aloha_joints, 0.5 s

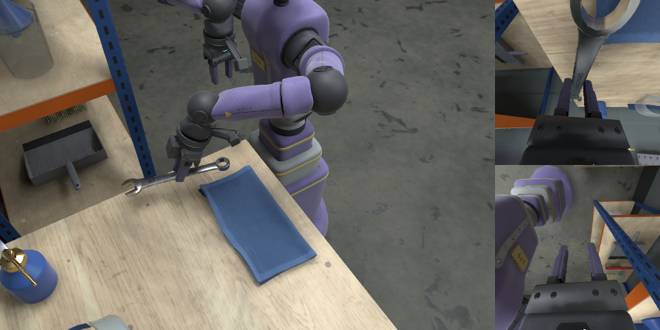R joints 120 8 -76 106 -64 99 7, 251 48 1027, 0 0 -100, 99 11 0, 30. L joints -37 131 42 101 105 -56 26, 445 210 963, 37 -8 -92, 25 97 1, 19. Torso joints 281. Camera 597 753 1661, -32 -54 -78, -86 51 0
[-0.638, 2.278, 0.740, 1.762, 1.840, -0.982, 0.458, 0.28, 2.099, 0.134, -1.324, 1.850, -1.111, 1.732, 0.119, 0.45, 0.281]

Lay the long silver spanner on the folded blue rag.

[-0.602, 2.038, 0.798, 1.648, 2.009, -1.245, -0.359, 0.00, 2.098, 0.137, -1.324, 1.852, -1.111, 1.732, 0.118, 0.45, 0.281]
